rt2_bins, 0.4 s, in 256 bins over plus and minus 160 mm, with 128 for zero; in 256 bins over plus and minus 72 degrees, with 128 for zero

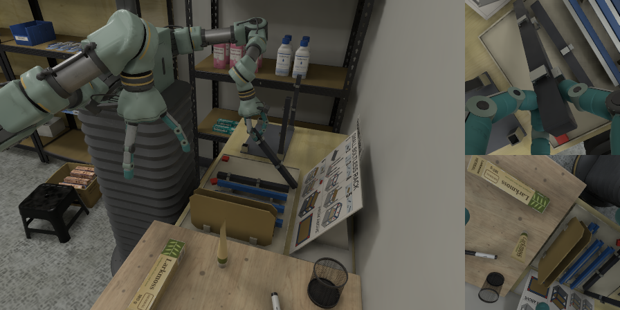R 307 -439 418, 0 0 -100, 0 100 0, 142, tips 0 -82 147, 71 41 147, -71 41 147. L 471 51 215, 31 -4 -95, -12 -99 0, 13, tips 0 25 146, 7 -7 143, -7 -7 142. Base. Camera 616 -913 781, -20 80 -57, 97 26 3

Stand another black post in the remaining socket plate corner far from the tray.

0 128 128 128 128 128 128 0 128 128 128 128 128 128 128 128 128 180 127 163 127 116 128 255 128 127 127 128 128 128 126 129 129 128 128 128
